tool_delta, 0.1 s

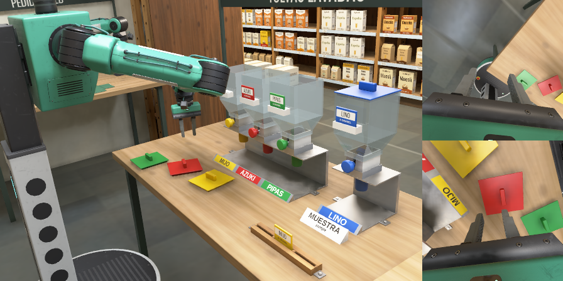R -135 555 1538, 1 100 -1, -98 0 -21, 35. L -438 350 1923, 0 100 1, 86 0 -50, 60. Base. Camera 710, -3 36 93, 100 8 0

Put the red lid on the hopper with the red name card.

R497517552500500500500 L500500500 B500500500
